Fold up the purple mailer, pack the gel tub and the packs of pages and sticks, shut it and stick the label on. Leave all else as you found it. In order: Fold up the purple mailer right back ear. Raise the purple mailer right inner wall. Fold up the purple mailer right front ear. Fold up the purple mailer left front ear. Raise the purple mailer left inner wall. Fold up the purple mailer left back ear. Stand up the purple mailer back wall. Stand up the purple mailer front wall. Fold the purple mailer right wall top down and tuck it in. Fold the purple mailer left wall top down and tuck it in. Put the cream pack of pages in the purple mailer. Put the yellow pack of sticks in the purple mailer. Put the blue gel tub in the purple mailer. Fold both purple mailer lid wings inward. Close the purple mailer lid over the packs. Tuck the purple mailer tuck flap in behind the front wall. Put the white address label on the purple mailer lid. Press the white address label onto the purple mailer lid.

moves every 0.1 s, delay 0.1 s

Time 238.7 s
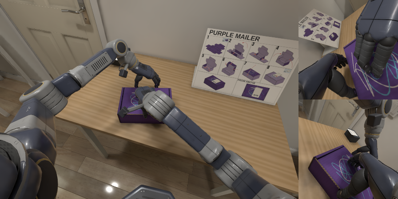C552 R490630344495598517470483594087t516494624i521597626m504596626r487597622l472596606e561620274 L495634374500600500400500497080t515501624i521405625m504406625r488405621l473408608e420587318 E512552

Rt499505501 Li500500501
R501498500t499506501
Rt498507501 Lt500499500
R500498500t498507501 Li501502500
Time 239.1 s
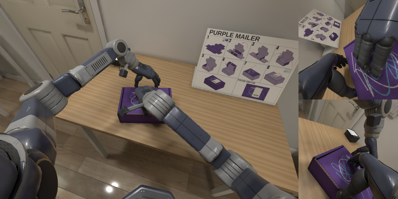C552 R490630344495599516470483594087t516494624i521597626m504596626r487597622l472596606e561620274 L495634374500600500400500497081t514501624i521405626m504406625r488405621l473408608e420587318 E512552

Rt498507501 Lt501499500
R501497501t498508501
L501500498
R501497500 Lt502500500
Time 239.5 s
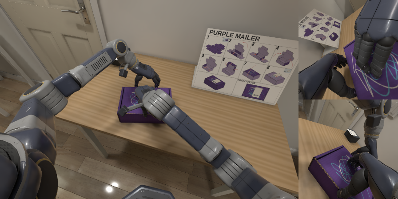C552 R490630344495598517470483594086t516495624i521597626m504596626r487597622l472596606e561620274 L495634374500600500400500497080t514500624i521406625m504406625r488405621l473408608e420587318 E512552

R501497500t498508500
R501497500t498508500 Lt503500501
R501497500t497508500
R501496500
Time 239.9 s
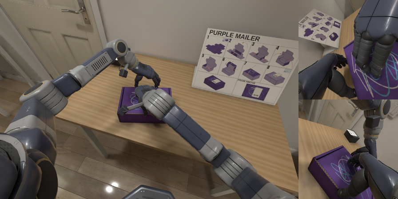C552 R490629344495599516470483594084t515497624i521597626m504596626r487597622l472596606e561620275 L495634374500600500400500497080t514501624i521406625m504406625r488405621l473408608e420587318 E512552

R501496500 Lt503499500
R501497500 Lt502498500i500502500m500501500
R500496499t499503501 Lt501493501i500504501m500502500
R500494499t499502501 Lt501490501i500505501m500503500
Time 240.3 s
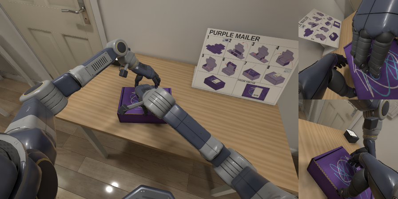C552 R490628344495598517470483594080t514501624i521597626m504596626r487597622l472596606e561619275 L495634374500600500400500497079t515500625i521407625m504406625r488405621l473408608e420587318 E512552

R500493499t501497501 Lt500494500i500502500m500501500
R501492499t502495500 Lt500500499
R501490499 Lt500503499i500498499m500499500
R501488500 Lt500508499i500496499m500498500
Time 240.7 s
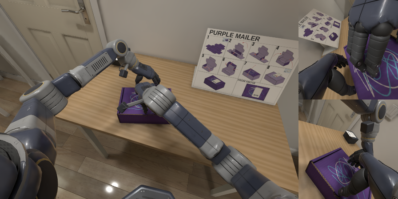C552 R490625345495598517470482594082t514499625i521597626m504596626r487597622l472596606e560618277 L495635374500600500400500497070t515494625i521410626m504408625r488405621l473408608e420587318 E512552

R501488501 Li500496500
R500487501t500499500
R500486502
R501487502
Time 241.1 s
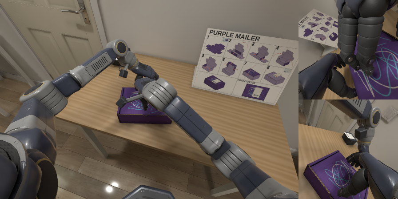C552 R490619345495598517470482594084t515498625i521597626m504596626r487597622l472596606e560616280 L495635374500600500400500497080t515500624i521406626m504406625r488405621l473408608e420587317 E512552

R501488503
R501490502
R501491502
R500491502
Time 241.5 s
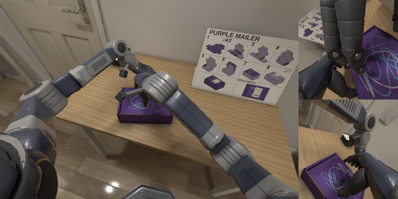C552 R490615347495598517470482594084t515497625i521597626m504596626r487597622l472596606e559613283 L495635374500600500400500497080t515501624i521406626m504406625r488405621l473408608e420587317 E512552

R500491503
hold
R501498499
hold
